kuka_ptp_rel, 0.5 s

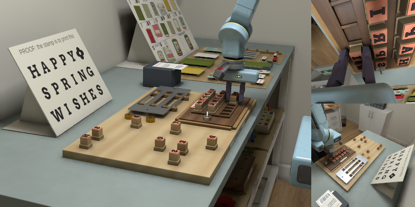R joints 21 26 7 136 -15 21 80, 398 -92 879, 1 0 -100, 100 -1 1, 28. Torso joints 507. Camera 135 1246 1287, 34 -89 -31, -93 -36 2

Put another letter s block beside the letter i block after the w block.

PTP_REL {A1 0.60, A2 -0.63, A3 0.71, A4 -0.52, A5 0.23, A6 1.52, A7 -0.94}
